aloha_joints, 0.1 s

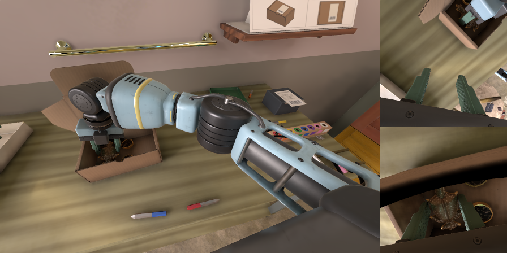R joints 118 -14 -82 50 86 -81 62, 565 164 44, 0 23 -97, 1 -97 -23, 48. L joints 141 56 -88 90 108 -100 -21, 540 330 213, 0 -17 -99, -86 -51 9, 45. Torso joints 290. Base. Head -17 46. Camera 227 -24 431, 66 -20 -72, -29 -96 0
[2.466, 0.981, -1.528, 1.573, 1.884, -1.754, -0.372, 0.41, 2.065, -0.239, -1.434, 0.869, 1.495, -1.418, 1.079, 0.43, 0.290, 0.000, 0.000, 0.000, -0.298, 0.801]

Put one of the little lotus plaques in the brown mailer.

[2.466, 0.981, -1.528, 1.573, 1.884, -1.753, -0.373, 0.41, 2.039, -0.256, -1.452, 0.842, 1.472, -1.407, 1.068, 0.24, 0.290, 0.000, 0.000, 0.000, -0.298, 0.801]
